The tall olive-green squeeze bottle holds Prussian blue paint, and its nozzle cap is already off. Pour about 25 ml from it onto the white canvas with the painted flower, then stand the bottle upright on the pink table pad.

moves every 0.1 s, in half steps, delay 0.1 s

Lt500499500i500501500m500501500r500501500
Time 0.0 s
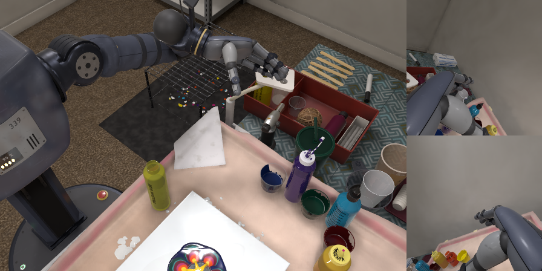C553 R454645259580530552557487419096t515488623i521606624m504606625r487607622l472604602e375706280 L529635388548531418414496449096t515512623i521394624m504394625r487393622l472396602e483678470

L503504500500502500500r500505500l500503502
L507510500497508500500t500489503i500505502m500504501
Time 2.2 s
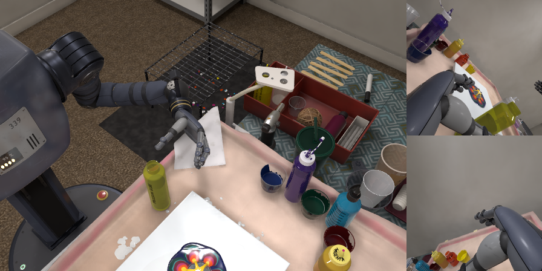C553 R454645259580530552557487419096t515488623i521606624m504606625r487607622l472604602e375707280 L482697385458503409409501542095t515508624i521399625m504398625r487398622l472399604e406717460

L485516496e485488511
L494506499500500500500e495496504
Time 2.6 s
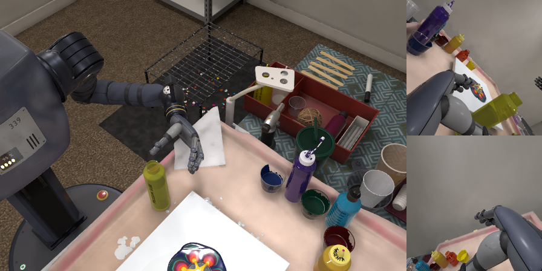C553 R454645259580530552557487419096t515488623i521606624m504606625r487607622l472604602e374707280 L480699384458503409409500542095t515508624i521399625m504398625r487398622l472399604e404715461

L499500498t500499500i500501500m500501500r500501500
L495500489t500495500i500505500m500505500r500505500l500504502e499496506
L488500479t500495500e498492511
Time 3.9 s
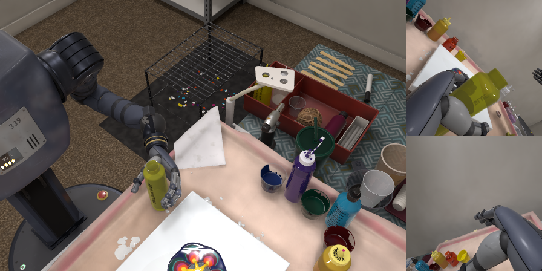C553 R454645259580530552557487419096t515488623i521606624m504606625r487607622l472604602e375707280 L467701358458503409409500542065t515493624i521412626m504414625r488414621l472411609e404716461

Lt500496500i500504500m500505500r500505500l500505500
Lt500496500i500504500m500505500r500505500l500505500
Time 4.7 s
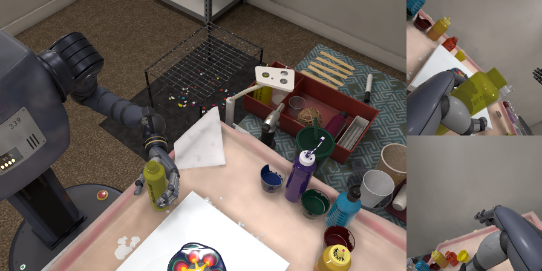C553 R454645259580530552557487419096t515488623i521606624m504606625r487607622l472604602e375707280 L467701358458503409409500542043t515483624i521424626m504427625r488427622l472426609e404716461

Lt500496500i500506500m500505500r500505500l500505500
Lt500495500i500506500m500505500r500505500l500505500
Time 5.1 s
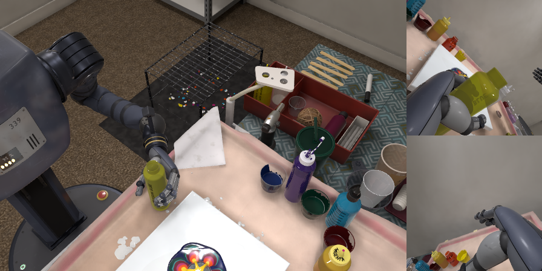C553 R454645259580530552557487419096t515488623i521606624m504606625r487607622l472604602e375707280 L467701358458503409409500542033t515479624i521430626m504432625r488432622l472431609e404716461

Lt499500500i500506500m500505500r500505500l501500500
Lt500501500i500506500m500505500r500505500
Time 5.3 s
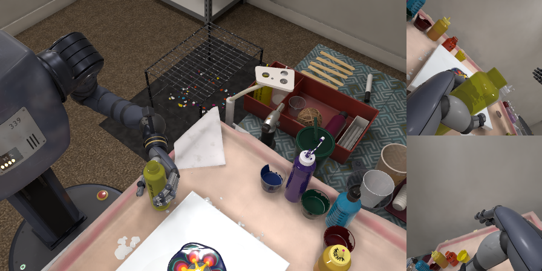C553 R454645259580530552557487419096t515488623i521606624m504606625r487607622l472604602e375707280 L467701358458504409409500542028t515477625i521433626m504435625r488435622l472433609e404716461

Li500506500m500505500r500505500
Li500506500m500505500r500505500
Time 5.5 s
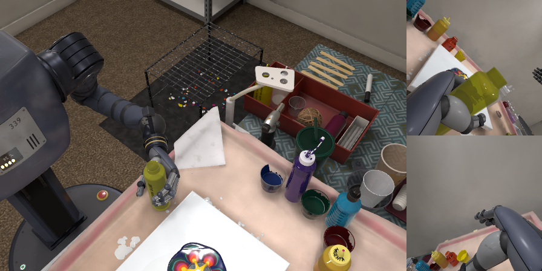C553 R454645259580530552557487419096t515488623i521606624m504606625r487607622l472604602e375707280 L467701358458504409409500542025t515478625i521437626m504438625r488438622l473432609e404716461

Li500501500m500505500r500505500
Lm500505500r500505500
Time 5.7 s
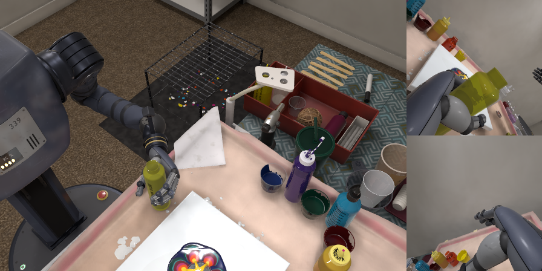C553 R454645259580530552557487419096t515488623i521606624m504606625r487607622l472604602e375707280 L467701358458503409409500542023t515479625i521440626m504442625r488442622l473432609e404716461

Lm500505500r500505500
Lt500496500i500502500r500504500
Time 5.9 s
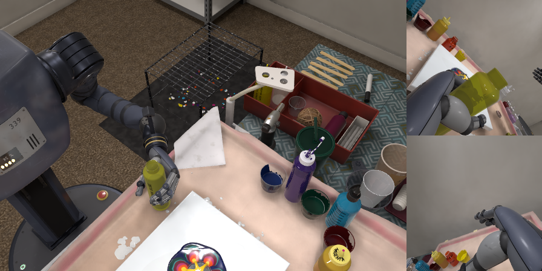C553 R454645259580530552557487419096t515488623i521606624m504606625r487607622l472604602e375707280 L467701358458503409409500542023t515479625i521439626m504444626r488444622l473432609e404716461

Lt501485497i500508497m500502498
Lt502474493i499514495m500504497l500501500
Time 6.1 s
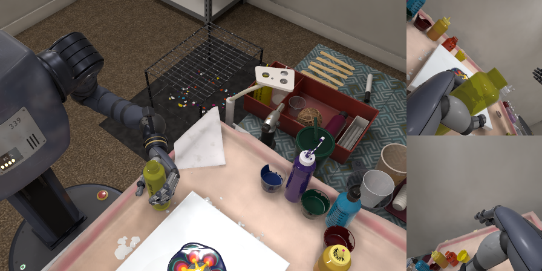C553 R454645259580530552557487419096t515488623i521606624m504606625r487607622l472604602e375707280 L467701358458504409409500542021t515479625i521439626m504447626r488447622l473432609e404716461

L498498501t503467489i499518493m500505496r500504498l500502500
L500490500t502472490r501505498l500503500
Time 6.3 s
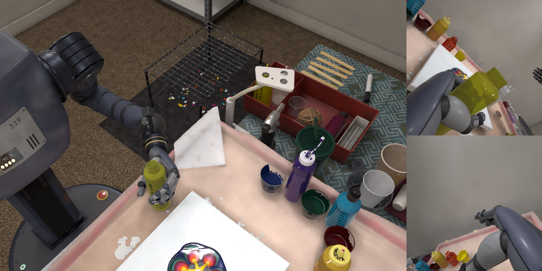C553 R454645259580530552557487419096t515488623i521606624m504606625r487607622l472604602e375707280 L467701358458503409409500542010t516472623i520443624m504450623r488447622l473432609e404716461

L503476500t502476492r501506497l501504499
L512452499t501478493i500513496r501504498l501504499
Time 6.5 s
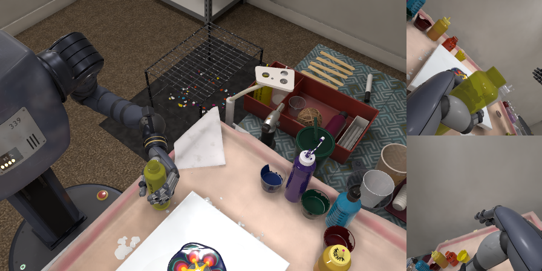C553 R454645259580530552557487419096t515488623i521606624m504606625r487607622l472604602e375707280 L467700358458503409409500542006t516469622i520444624m504452622r487449621l472432609e404716461

L525434497503500498500l501504499
L546428492510498490500
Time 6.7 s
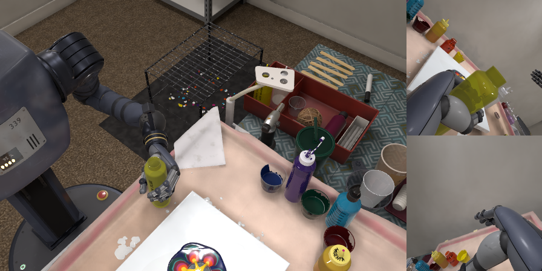C553 R454645259580530552557487419096t515488623i521606624m504606625r487607622l472604602e375707280 L468696358458503409409500542007t516470622i521444624m504453621r488450620l473434609e407717461

L563430484517496483500e620522478
L569448480521494478500r500502499e625516469
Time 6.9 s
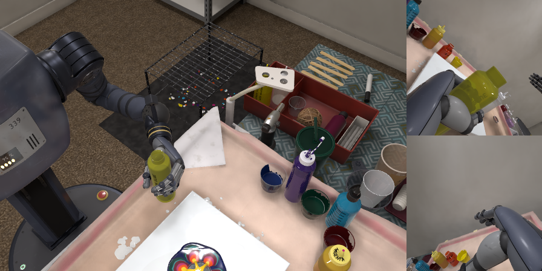C553 R454645259580530552557487419096t515488623i521606624m504606625r487607622l472604602e375707280 L473688357458508409409501542007t516470622i521444624m504453621r488450620l473434608e417718461

L567466476523494474500
L560482477525494472500
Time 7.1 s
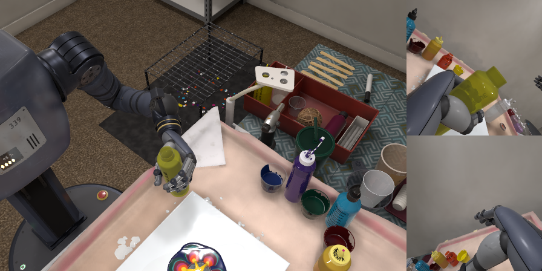C553 R454645259580530552557487419096t515488623i521606624m504606625r487607622l472604602e374706280 L480682355461518410409506541007t516470622i521444624m504453621r488450620l473434608e431720458

L556492479525494472500
L552502480525496472500t503473490i498516494m500502500r500501500l500500501
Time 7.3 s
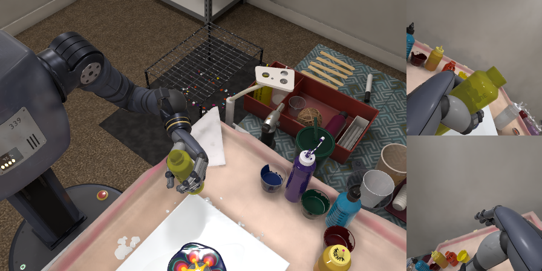C553 R454645259580530552557487419096t515488623i521606624m504606625r487607622l472604602e375707280 L487681352465530411409511540007t516470622i521444624m504453621r488450620l473434608e443720456

L546508479525496472500
L545514480526496474500
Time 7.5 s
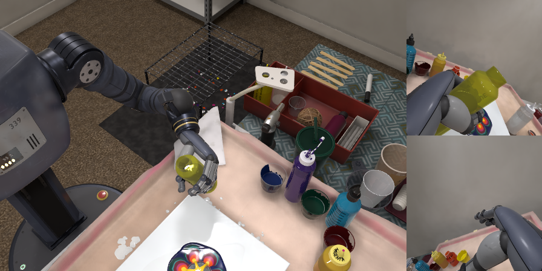C553 R454645259580530552557487419096t515488623i521606624m504606625r487607622l472604602e375707280 L495682350471544415410519540006t516469622i520444624m504454621r488449620l473433609e455717453

L542518482525496472500
L538524485525498472500
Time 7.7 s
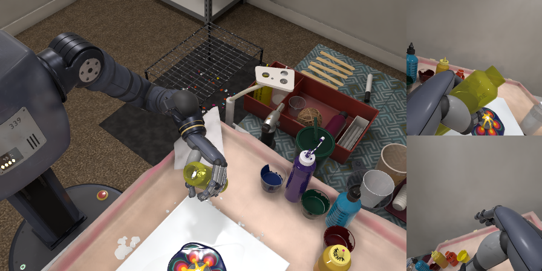C553 R454645259580530552557487419096t515488623i521606624m504606625r487607622l472604602e375707280 L500684347477554419412523540005t516469621i519444624m504454621r488449621l472433610e461715452

L535528484525498472500
L532530487525498472500
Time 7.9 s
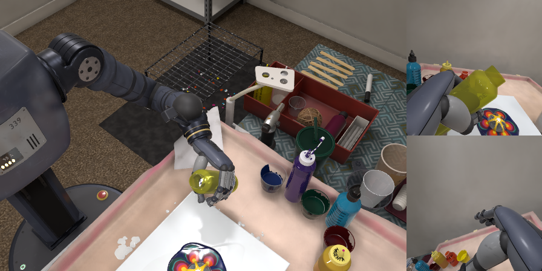C553 R454645259580530552557487419096t515488623i521606624m504606625r487607622l472604602e375707280 L504687346484563424414529542005t516469621i519444624m504455621r488449621l472433610e464713451

L529532489525498472500
L525534490526498471500
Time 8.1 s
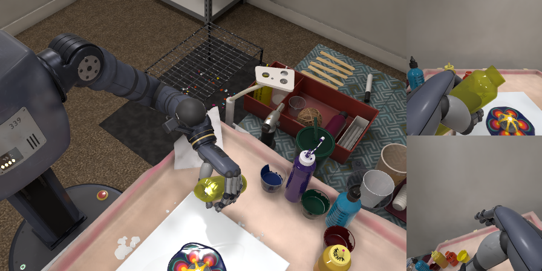C553 R454645259580530552557487419096t515488623i521606624m504606625r487607622l472604602e375707280 L508691345491571430417533545005t516469621i519444624m504455621r488449621l472433610e467712450

L519536489526498474500
L513532491522500476500
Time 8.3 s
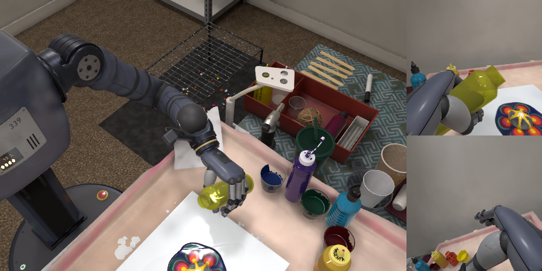C553 R454645259580530552557487419096t515488623i521606624m504606625r487607622l472604602e375707280 L511695344497576436419537547005t516469621i519444624m504455621r488449621l472433610e468711450

L506526495519500482500
L502516499512500486500
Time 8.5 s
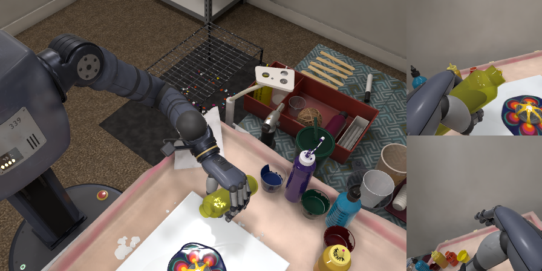C553 R454645259580530552557487419096t515488623i521606624m504606625r487607622l472604602e375707280 L513700343506582444423540551005t516469621i519444624m504455621r488449621l472433610e469711448

L500510500509500491500
hold
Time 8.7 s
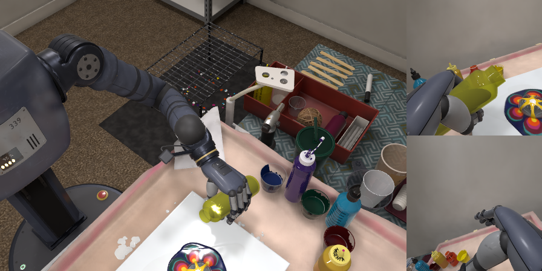C553 R454645259580530552557487419096t515488623i521606624m504606625r487607622l472604602e375707280 L513701343509584446425541552005t516469621i519444624m504455621r488449621l472433610e469711448

hold
L498498501502500499500
